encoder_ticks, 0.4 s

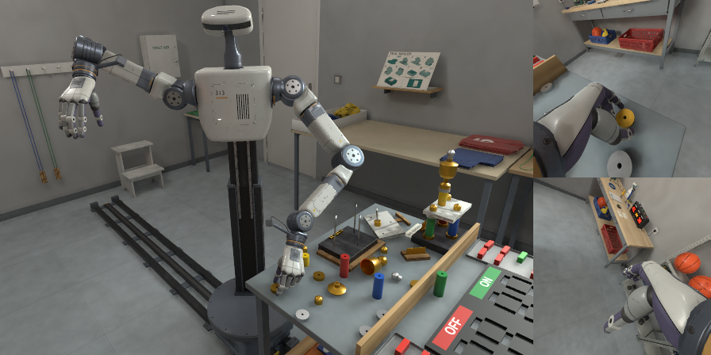R joints -8 119 22 112 100 -58 36, 502 -359 549, 0 0 -100, 100 0 0, 96, tips 15 -12 123, 21 106 124, 4 106 125, -13 107 122, -28 104 102. L joints 27 39 -66 85 13 -30 82, 533 154 17, 5 -40 -92, -99 -11 0, 27, tips 15 -18 125, 15 -76 125, 6 -43 74, -10 -40 66, -22 -39 60. Torso joints 868. Base. Camera 1429 166 775, -92 -4 -38, -3 100 -3
1959,3400,2295,3328,3191,1383,2456,96,15,-12,123,21,106,124,4,106,125,-13,107,122,-28,104,102,2355,2494,1300,3010,2190,1706,2976,27,15,-18,125,15,-76,125,6,-43,74,-10,-40,66,-22,-39,60,868,0,0,2048

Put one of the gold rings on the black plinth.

1958,3401,2295,3327,3191,1384,2456,96,15,-12,123,21,106,124,4,106,125,-13,107,122,-28,104,102,2352,2491,1303,3006,2187,1708,2978,19,15,-23,125,15,-70,125,6,-43,74,-10,-40,66,-21,-39,60,868,0,0,2048
